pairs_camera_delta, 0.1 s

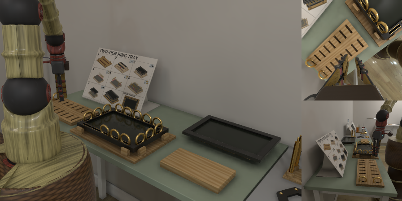R -419 -23 1459, -2 91 42, 21 41 -89, 24. Base. Camera 635, 2 -93 -37

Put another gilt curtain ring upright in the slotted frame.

position x=-48 y=-17 z=+45 rotation rx=+0.6 ry=-10.5 rz=-3.3 | base forward=+0 left=+0 turn_left=+0.0
